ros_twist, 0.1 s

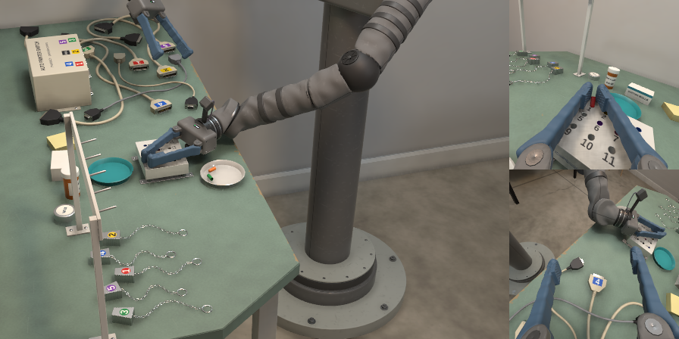R 453 -241 147, 14 77 -62, 92 13 38, 124. L 743 -46 60, 99 -14 -2, -14 -99 5, 7. Camera 1866 1102 1128, -66 -50 -57, -62 79 3

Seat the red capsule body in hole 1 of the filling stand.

right_twist: {linear: {x: 0.000, y: 0.000, z: 0.000}, angular: {x: 0.00, y: 0.00, z: 0.00}}
right_gripper: {position: 0.124}
left_twist: {linear: {x: -0.011, y: -0.001, z: -0.003}, angular: {x: 0.00, y: 0.00, z: 0.00}}
left_gripper: {position: 0.008}
